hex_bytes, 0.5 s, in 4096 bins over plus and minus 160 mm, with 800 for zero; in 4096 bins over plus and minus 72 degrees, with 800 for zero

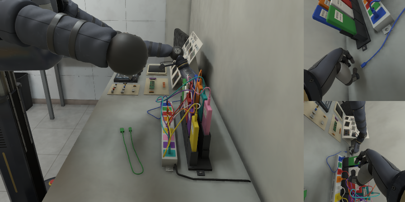R -50 324 882, 51 86 -5, 41 -20 89, 12, tips 18 28 106, 17 66 108, 6 43 74, -10 40 66, -21 39 59. L 210 487 1096, 33 94 10, -28 0 96, 7, tips 17 -32 106, 18 -63 108, 6 -43 75, -10 -40 66, -22 -39 59. Base. Camera 1265, 0 44 90, 100 -1 0

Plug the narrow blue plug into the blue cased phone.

800800800800800800E0B8008008008008008008008008008008008008008008008A77FB9AA805805809EDB800800800800800800800800800800800800800800800800800800
